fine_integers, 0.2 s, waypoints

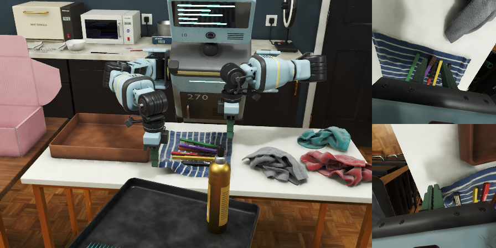R 660 -155 852, 1 0 -100, -100 0 -1, 2. L 513 87 902, 1 1 -100, 100 0 1, 33. Base. Camera 1674 38 1477, -90 -8 -43, -9 100 1
65957,-15531,85195,-22131,22157,-49,194,51307,8683,90211,-22213,-22187,-187,3278,0,0,0

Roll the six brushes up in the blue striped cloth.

66592,-15452,84096,-22122,22150,-65,434,51301,8686,90193,-22213,-22187,-181,3278,3,1,0
